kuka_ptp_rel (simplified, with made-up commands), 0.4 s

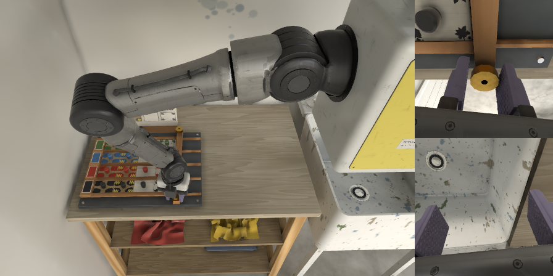R joints -18 23 -20 140 23 -109 22, 221 -185 1028, -2 13 -99, -24 96 13, 94. L joints 0 80 -76 106 30 -30 -130, 131 484 873, 0 0 -100, -20 -98 0, 34. Torso joints 581. Base. Camera -408 394 1743, 67 -2 -74, -2 -100 0

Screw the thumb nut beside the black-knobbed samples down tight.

L: PTP_REL {A1 -6.61, A2 -0.34, A3 7.70, A4 -0.14, A5 1.99, A6 -0.28, A7 42.29}
